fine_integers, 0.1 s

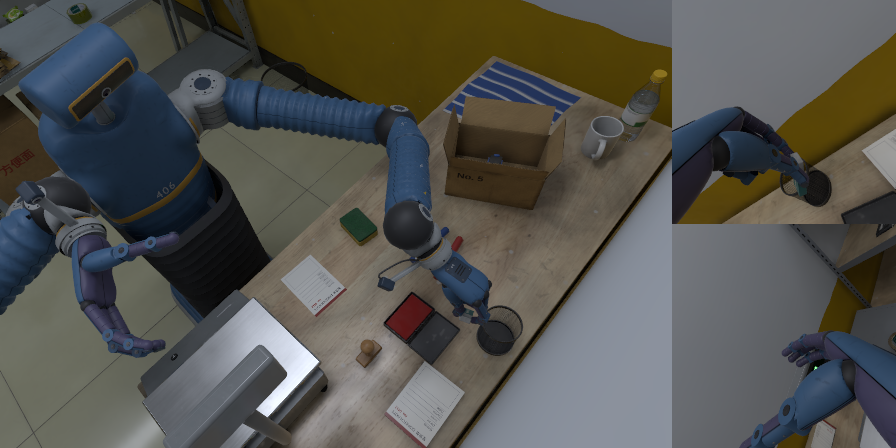R 660 -153 538, 86 52 3, 49 -80 -35, 116, tips 15 -27 139, 23 111 142, 6 111 142, -11 111 137. L 924 211 189, 22 2 -97, -97 -12 -22, 11, tips 16 -21 145, 16 -57 142, 6 -38 68, -9 -36 57. Camera 1039 -121 1032, -46 32 -83, 71 69 -13
66011,-15303,53841,-18254,-1696,-17057,11620,1504,-2702,13872,2304,11070,14223,605,11095,14214,-1055,11150,13747,92382,21094,18864,-22221,19653,-2277,1126,1601,-2089,14461,1558,-5678,14248,626,-3752,6775,-907,-3599,5718

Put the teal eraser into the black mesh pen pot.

65943,-15274,53894,-18245,-1706,-17074,11620,1502,-2702,13872,2305,11069,14224,606,11094,14215,-1056,11148,13747,95448,24883,18195,-23808,18411,-3082,0,1501,-3189,14461,1657,-4578,13848,650,-3699,6586,-905,-3603,5711
